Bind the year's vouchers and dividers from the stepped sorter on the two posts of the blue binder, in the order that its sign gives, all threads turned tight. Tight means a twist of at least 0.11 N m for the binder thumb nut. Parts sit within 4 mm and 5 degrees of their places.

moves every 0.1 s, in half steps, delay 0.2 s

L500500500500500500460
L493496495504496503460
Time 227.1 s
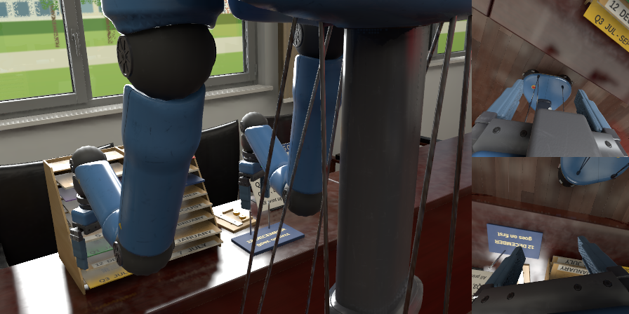C517 R511639568500600500443500418094e537604496 L417639493500600500557500582094e459597427

L480488488509492506460
L461480479519484509460
L444470470526476513460
R500498498 L434464460532472514460
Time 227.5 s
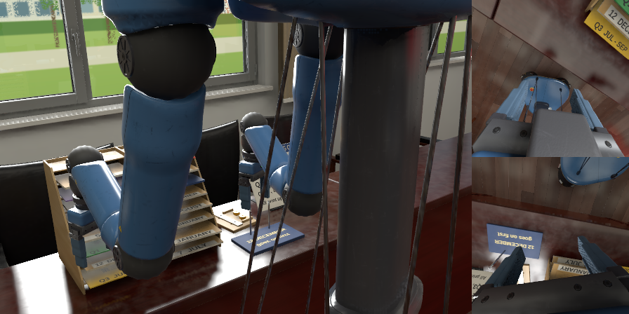C517 R511639568500600500443500418094e536604497 L413636491496600508552495585063e459598423

L425460455536468514472
L423458454536466514500
L423458454536464514500
L423456454536464512500
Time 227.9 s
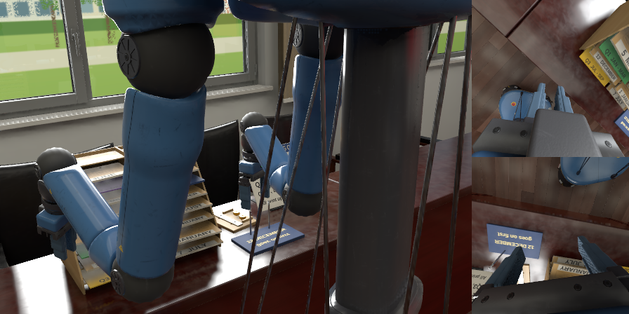C517 R511639568500600500443500418094e537604496 L396627481481593531532476592021e461602412

L423454454537464510500
L423454452537462508500
L425454451539462509500
L426454449539464507500
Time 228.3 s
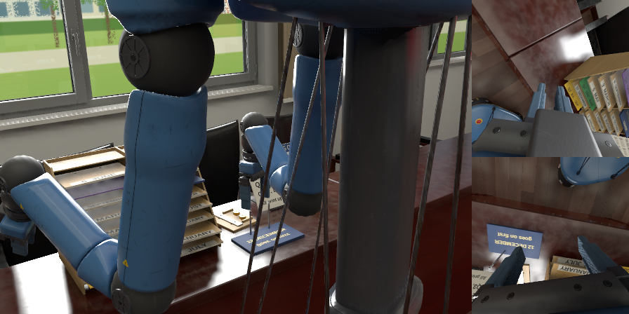C517 R511639568500600500443500418094e537604496 L379617471463579548508451587021e462603404

L426454449540464505500
L427456451540466503500
L435460454538470502500
L448466463530476501500
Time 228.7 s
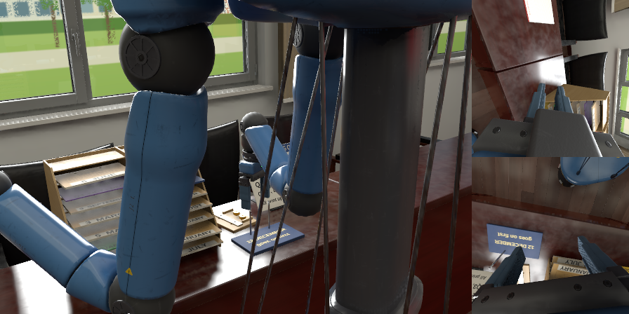C517 R511639568500600500443500418094e537604496 L362607460446561558488427567021e462604400

L464476476520484499500
L480486486512490500500
L493494495
hold
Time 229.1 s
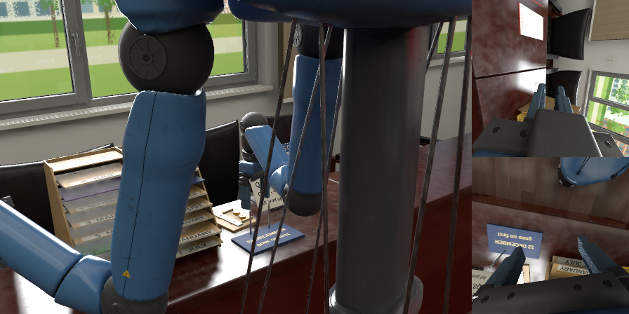C517 R511639568500600500443500418094e537604496 L353602454438551560480416551021e460603399

L502500500500500500500
hold
B499498499
B497492496
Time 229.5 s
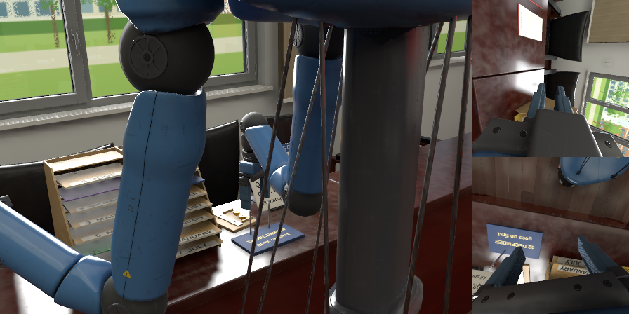C517 R511639568500600500443500418094e537604496 L353601454438551560480416551021e460603399

B494484493
B491476489
B489469486
B487463484
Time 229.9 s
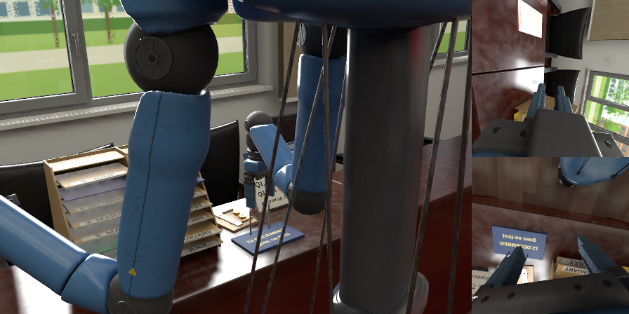C517 R521638573500600500441501420094e544604500 L360602463440551561481416551021e465603404

B485459482
B483457480
B483456480
B483456480
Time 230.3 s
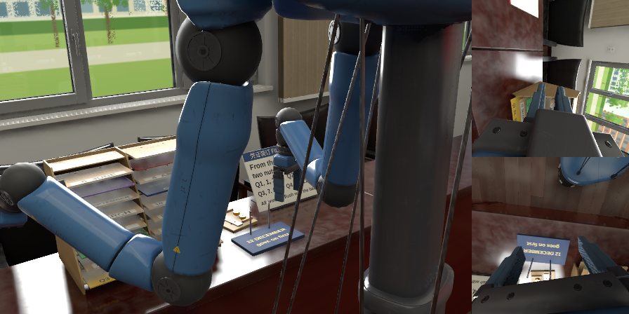C517 R547639585500600500436500423094e564604510 L380602484443551565484416552021e480603418

B484458480
B485461481
B487464484
B488469486
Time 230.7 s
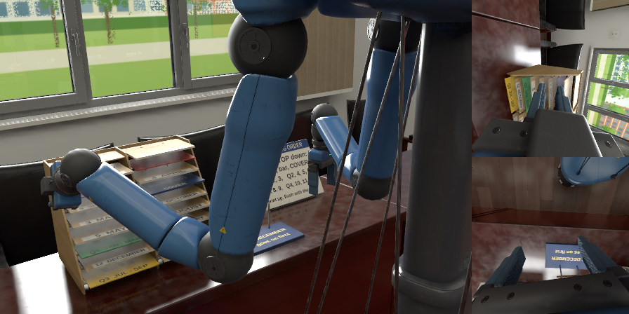C517 R570639593500600500432500427094e586604519 L399601502447551568487416553021e497603432

B491476489
B494483492
B497491496
B499496498
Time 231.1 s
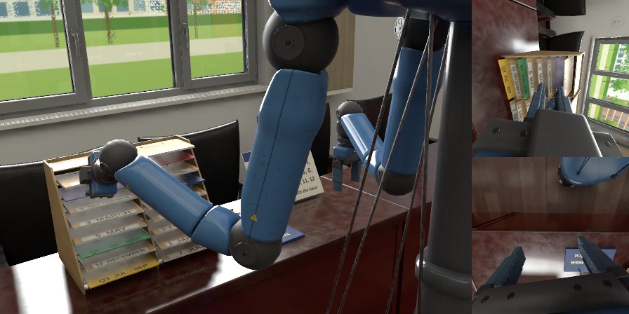C517 R587639599500600500429500429094e599604523 L413601514449551569489416554021e507603440

B499493497
B497484493
B495475489
B494467485
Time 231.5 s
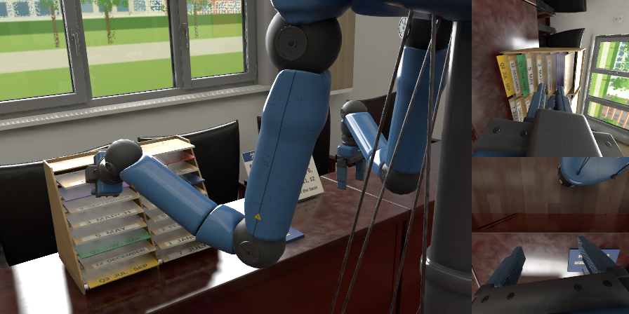C517 R591638600501600500428501430094e603604525 L415602518451551571489416553021e510603443

B493460483
B492455481
B491453479
B491452479
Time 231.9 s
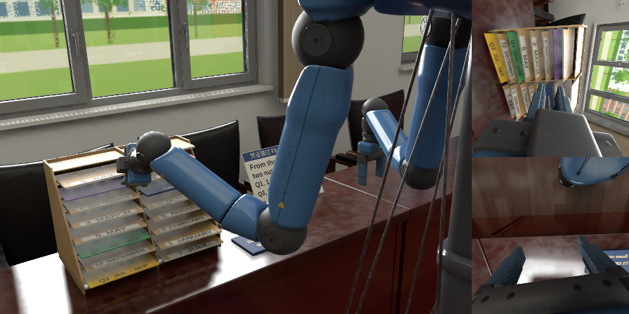C517 R613639609500600500425500434094e621604533 L433601535454551573493416554021e524603457

B491453479
B491455480
B492458481
B493463483
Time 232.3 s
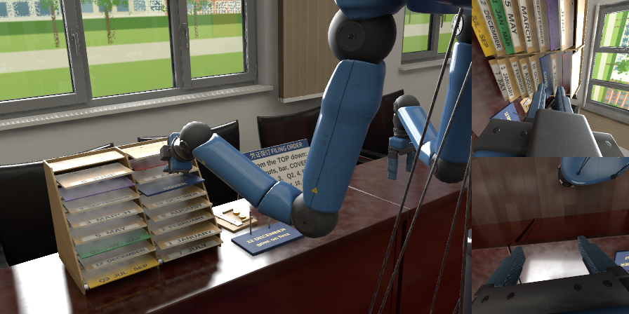C517 R641639618500600500421500439094e644604542 L457602557459551575496416554021e542603472

B494469485
B496476489
B498484493
B499493497
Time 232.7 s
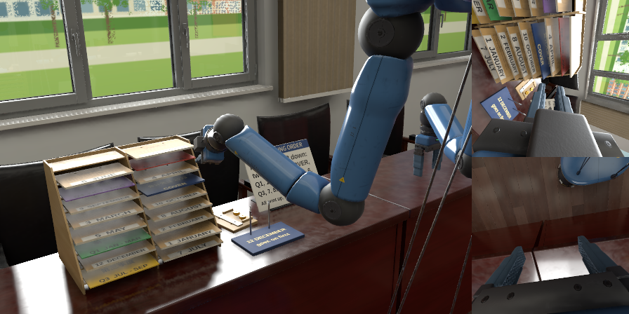C517 R662639624500600500418500443094e660604547 L475601571462551577499416555021e555603482

hold
hold
hold
hold
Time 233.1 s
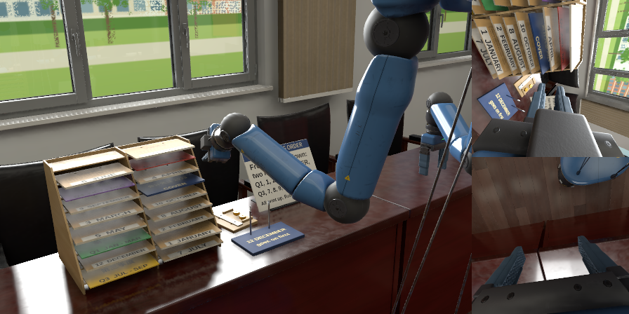C517 R662638624500600500418500443094e662604548 L475602572463551578499416554021e557603483

hold
B500500500
R500504500 L502502500
R498508498e500510500 L498510498e500510500
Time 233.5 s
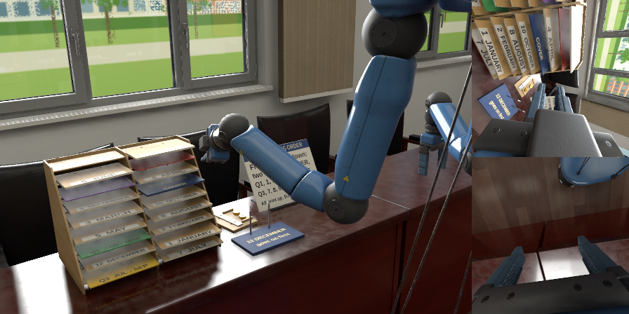C517 R663639624500600500418500443094e662604548 L476601572463551577499416555021e557603483

R498516498e500520500 L496520497e500520500
R500524500e500528502 L498526500e498528502
R500532502e500534502 L500530502e500534502
R502540500e500538500 L502538500e500540500
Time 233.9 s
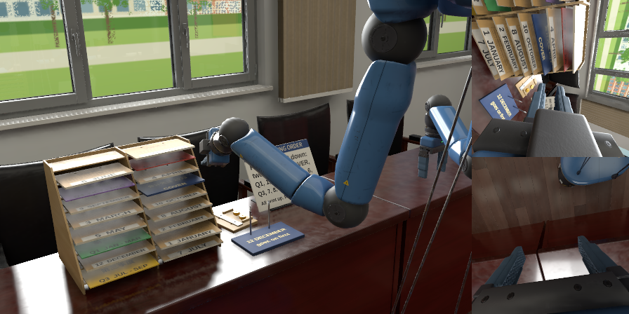C517 R662643624500600500418500443094e662608548 L475606571463551578499416554021e557607483

R502546500e500540498 L502546500e502542498
R500548500e500540498 L500550500e502542498
R498546500e500540498 L500546500e502540498
R498540500e500540498 L500540498e500540500
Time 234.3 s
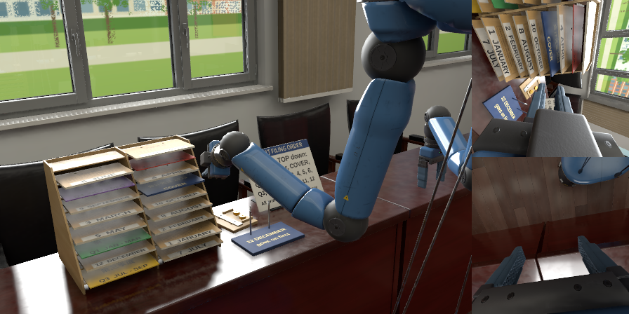C517 R663653624500600500418500443094e662617548 L475616572463551577499416555021e557616483

R500538500e500540500 L500536498e500540500
R502540500e500540500 L500538500e500540500
R502540500e500540500 L500540500e500540500
R500538498e500540500 L500538500e500540500
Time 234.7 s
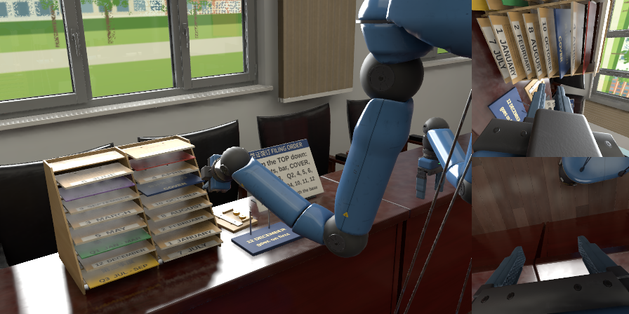C517 R663662624500600500418500443094e662626548 L475625572463551577499416555021e557625483

R500538498e500540500 L500538500e500540500
R500538500e500540500 L500538500e500540500
R500540500e500540500 L500540500e500540500
R500540500e500540500 L500538500e500540500
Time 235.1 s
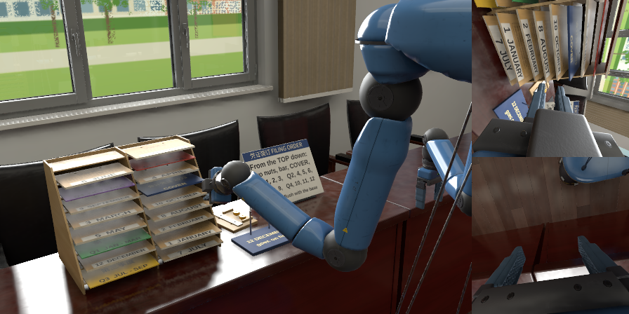C517 R663671624500600500418500443094e662635548 L475634572463551578499416554021e557634483

R500538500e500540500 L500538500e500540500
R500538500e500540500 L500540500e500540500
R500538500e500540500 L500540500e500540500
R500540500e500540500 L500540500e500540500
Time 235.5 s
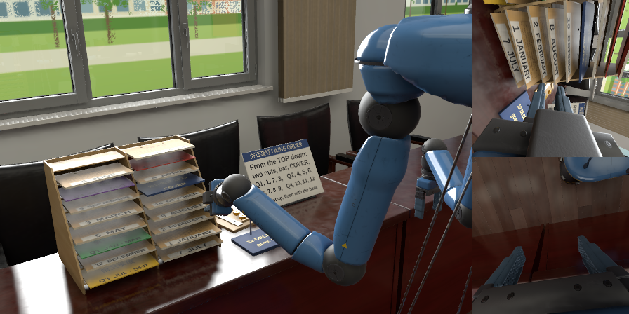C517 R663681624500600500418500443094e662644548 L475644572463551577499416555021e557643483

R500538500e500540500 L500538500e500540500
R500540500e500540500 L500538498e500540500
R500540500e500540500 L500538498e500540500
R500540498e500540500 L500540500e500540500
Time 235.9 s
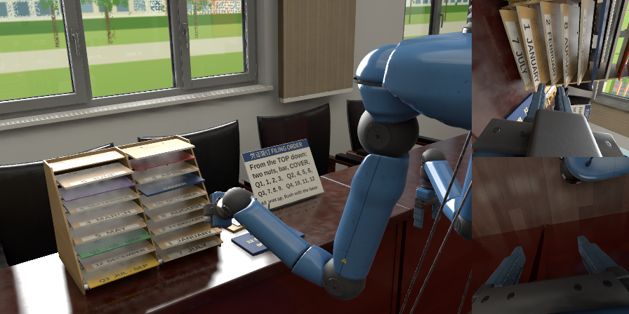C517 R663689624500600500418500443094e662653548 L475652572463551578499416555021e557652483

R500538498e500540500 L500540500e500540500
R500538500e500540500 L500538500e500540500
R500538500e500540500 L500538500e500540500
R500538500e500540500 L500538500e500540500
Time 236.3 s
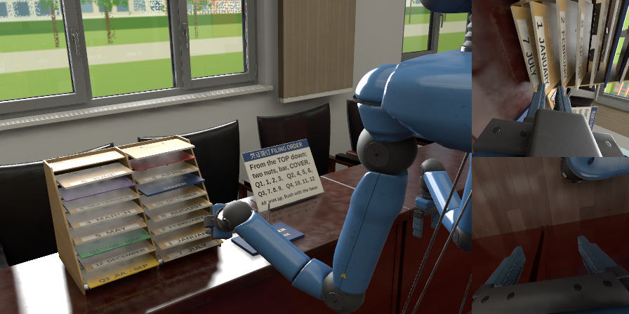C517 R663698624500600500418500443094e662662547 L475661572463551578499416555021e557661483

R500538500e500540500 L500538500e500540500
R500540500e500540500 L500538500e500540500
R500538500e500540500 L500538500e500540500
R500534500e500540502 L500534500e500540500
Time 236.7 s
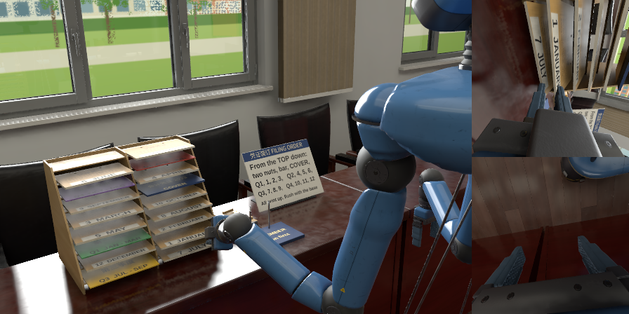C517 R663708624500600500418500443094e662671548 L475671572463551578499416554021e557670483

R500528500e499540504 L500528500e498540502
R500520500e500528502 L500520500e498528502
R500510500e500514502 L500512498e500514500
hold
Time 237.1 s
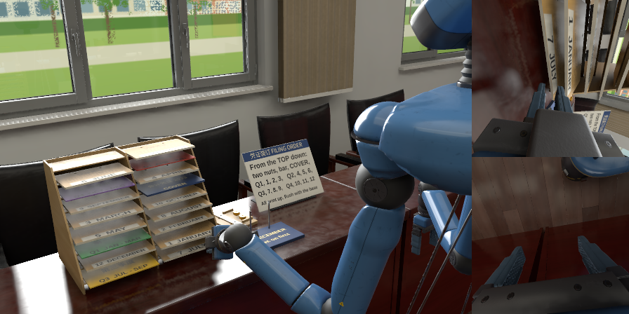C517 R663713624500600500418500443094e662679548 L475676572463551577499416555021e556678483

hold
hold
hold
R486488502506488503500 L485498493504498501500
R467472503511472508500 L464494484510496502500
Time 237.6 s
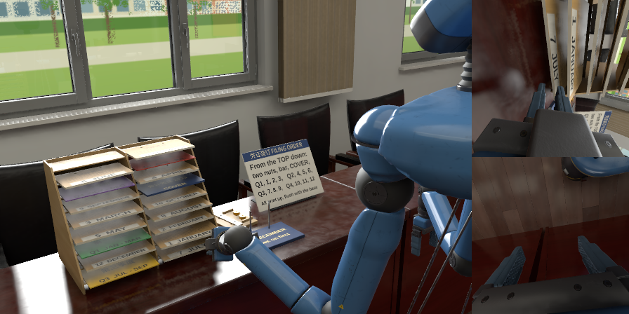C517 R663714624500600500418500443094e662680548 L475677571463551578499416555021e557679483

R445454501518456511500 L442490474516494503500
R427440502526442515500 L425488465521494506500
R416432502530434517500 L414486457525492506500
R413428501530432517500 L406484454526490504500
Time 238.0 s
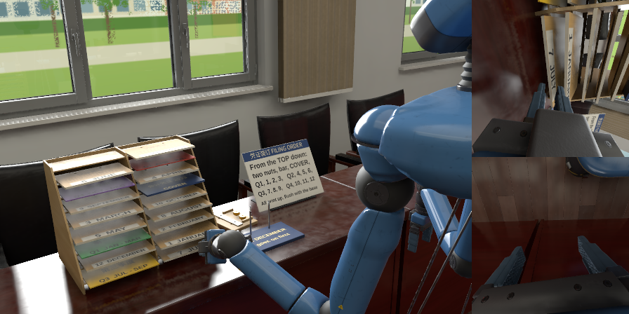C517 R653706625492599510435503424094e661680545 L466675567459543580499412547021e553678482

R413428501532432516500 L406484454526490504500
R413426501532432514500 L408482456528490505500
R411424499534432514500 L406484454528490505500
R411424497534432514500 L409484452526490502500
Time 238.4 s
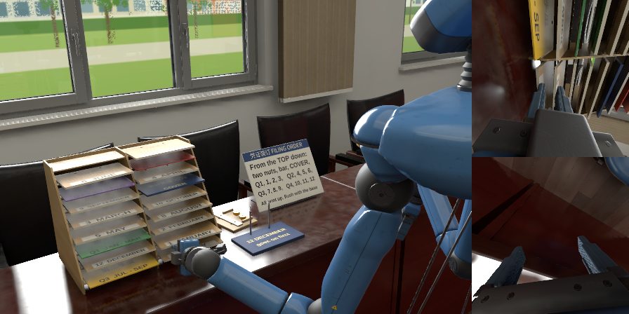C517 R634690625472593524481519404094e660680546 L445672557452525584499404528021e544676481

R412426495534434512500 L414484455526490502500
R414426495537434510500 L422484460524492502500
R414426495539434511500 L440488470518494501500
R414424493541436511500 L461492479510494500500
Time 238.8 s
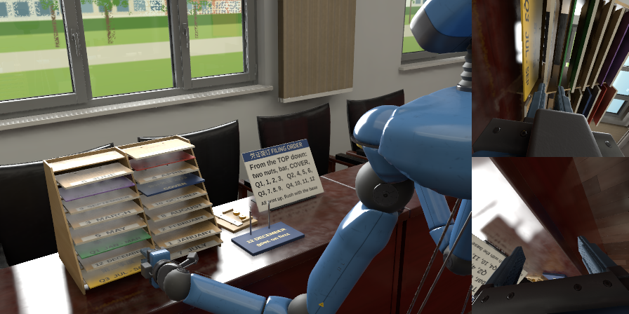C517 R614673624450582527527545415094e657678553 L425668547446506584500400507021e532671480

R416424492541436511500 L483498491
R416424492543436509500 L496498497502500500500
R414424491545438508500
R417424490547440508500
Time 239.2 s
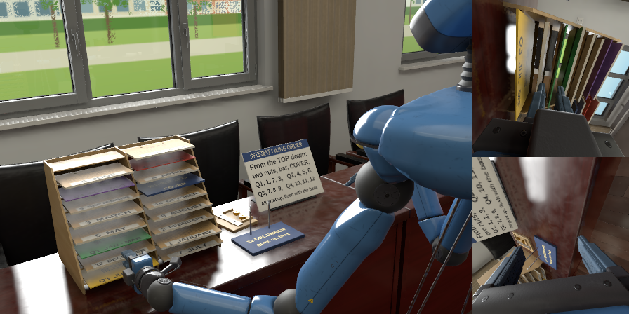C517 R592654623430569520559571462094e651675563 L417667544444500583500400500021e529669480

R417424488549440510500
R419424488551442511500
R422428491551446511500
R429434490549452510500
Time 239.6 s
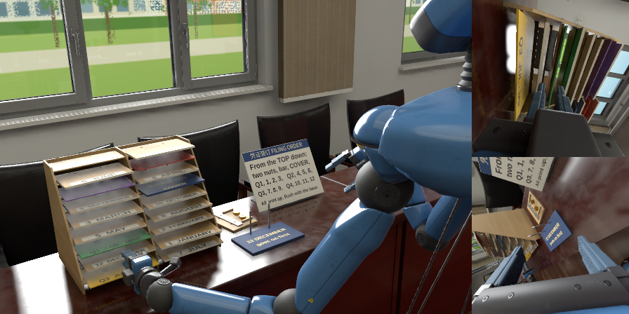C517 R576639621420560511560579513094e641668574 L417667544444500583500400500021e529669480

R447450491537462508500
R466466494525476506500
R484482499513488504500
hold
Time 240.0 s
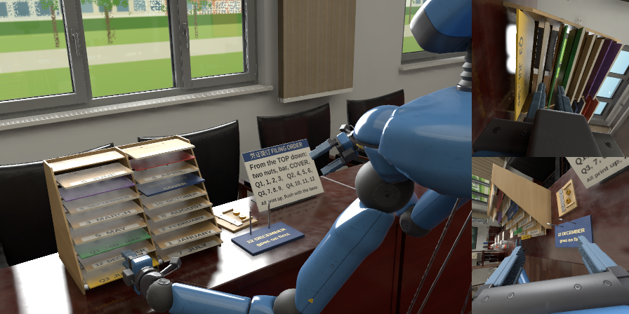C517 R562626619415552501544571555094e633662581 L417667544444500583500400500021e529669480

hold
hold
R500500498 L495512507500498500500
L487522516
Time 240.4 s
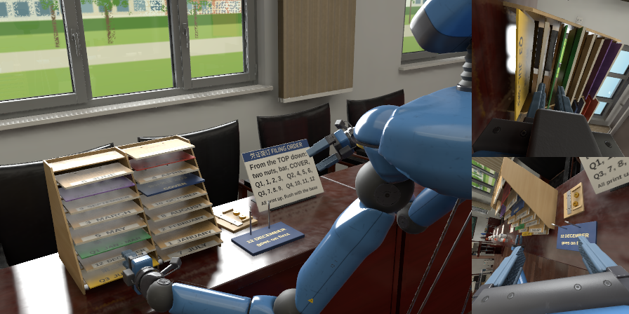C517 R560625619414551500541569559094e633661581 L418667544444500583500400500021e529669480

L482524523
L481520527
L481512527
L481502525
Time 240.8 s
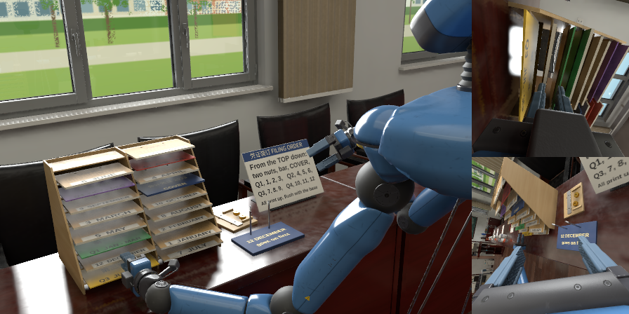C517 R560625619414551500541569559094e633661581 L414671548443500582500400500021e525666482

L484500524
L486500520
L492500513
L497500504
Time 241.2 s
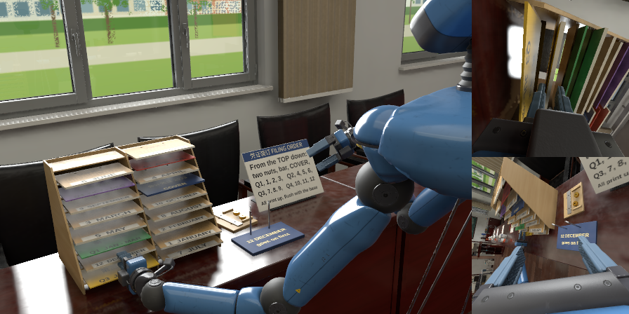C517 R560625619414551500541569559094e633661581 L411672553443500582500400500021e520663485

hold
L500498498500500500480
hold
hold
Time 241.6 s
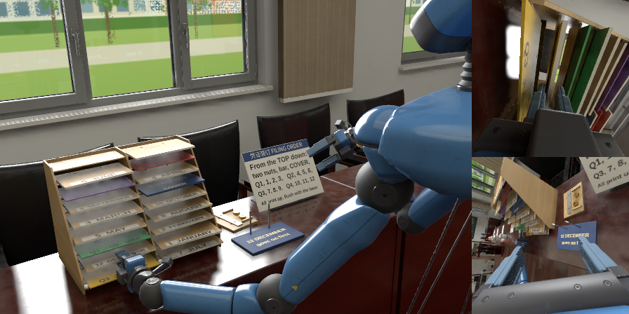C517 R560625619414551500541569559094e633661581 L410672554443500582500400500021e520662485

hold
hold
hold
hold
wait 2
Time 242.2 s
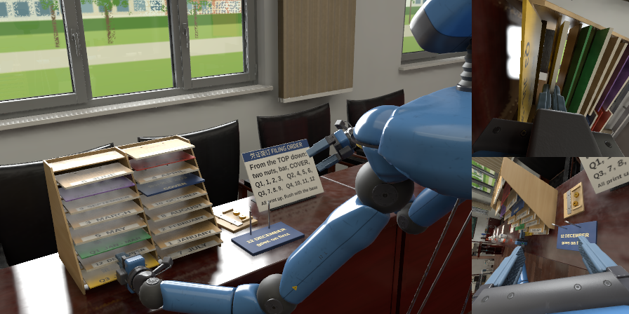C517 R560625619414551500541569559094e633661581 L410672554443500582500400500005e520662485

hold
L500496500
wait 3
L510496490
L518494477
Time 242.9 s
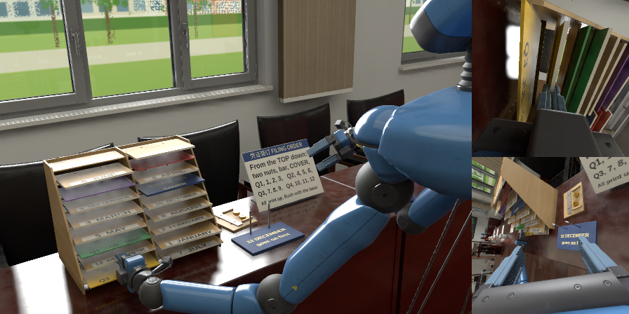C517 R560625619414551500541569559094e633661581 L410672554443500582500400500005e520662485

L527496462
L535496449
L545498437
L549498429
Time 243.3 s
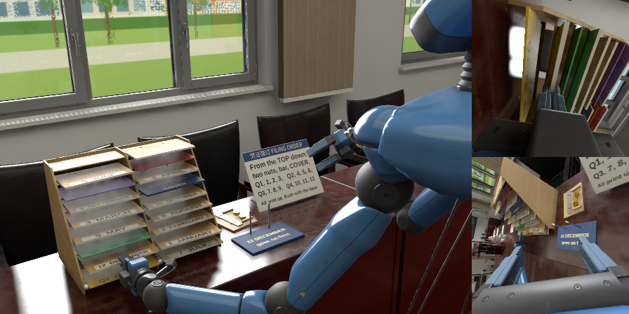C517 R560625619414551500541569559094e633661581 L415672546443501582500400500005e527668481

L548498433
L542496442
L535492461502494500500
L532486481504488499500
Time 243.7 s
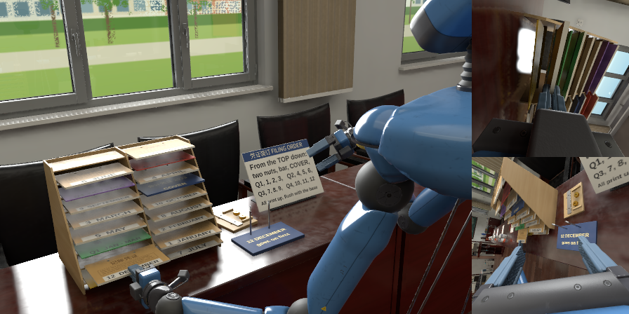C517 R560625619414551500541569559094e633661581 L426671531443500582500400500005e538674475

L546474506506484499500
L562464529506482501500
L576464543504486503500
L582468553502494502500
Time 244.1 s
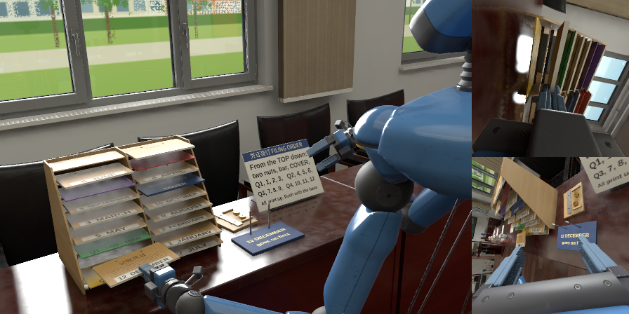C517 R560625619414551500542569559094e633661581 L436666532434499575499400497005e553679475

L582474557500498502500
L581478558
L581482562498502500500
L580484566498504500500
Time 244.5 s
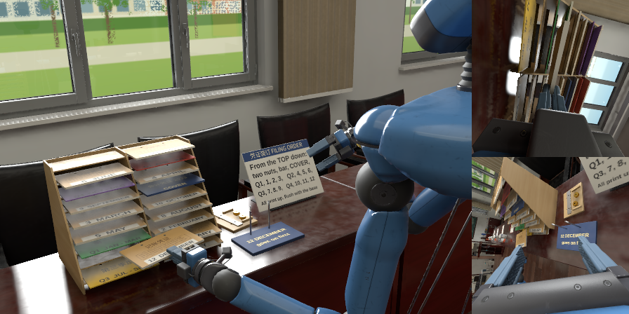C517 R560625619414551500542569559094e633661581 L457660546431498572500400498005e567681473

L580484566498504502500
L580486566498506502500
L580488566498506500500
L580488566500506500500
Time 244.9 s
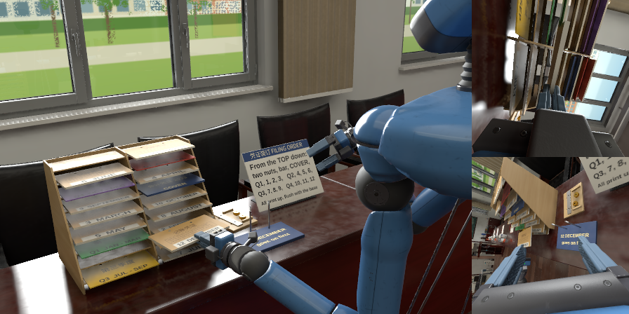C517 R560625619414551500541569559094e633661581 L472657559433500574500400500005e574681471

L580490566500508500500
L580490566500508500500
L582490567500508500500
L582490567500508500500
